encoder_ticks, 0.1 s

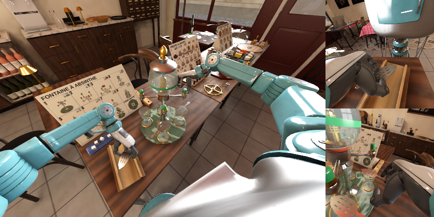R joints 66 65 -59 78 114 -58 -13, 544 -338 179, -18 47 -87, 93 38 1, 25, tips 16 19 107, 17 75 108, 6 43 74. L joints 75 10 -88 66 111 -91 -65, 373 40 62, -35 33 -88, 63 78 4, 21, tips 17 -22 107, 17 -71 108, 6 -44 67. Torso joints 280. Base. Camera 149 -36 574, 60 -30 -74, -45 -89 0
2803,2785,1377,2941,3350,1385,1896,25,16,19,107,17,75,108,6,43,74,2897,2159,1041,2797,3311,1009,1311,21,17,-22,107,17,-71,108,6,-44,67,280,0,0,2048

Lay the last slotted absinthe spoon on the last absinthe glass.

2804,2785,1377,2941,3350,1385,1896,26,16,19,106,16,75,108,6,44,73,2891,2197,1067,2835,3313,1065,1395,19,16,-23,105,17,-69,107,6,-44,67,280,0,0,2048
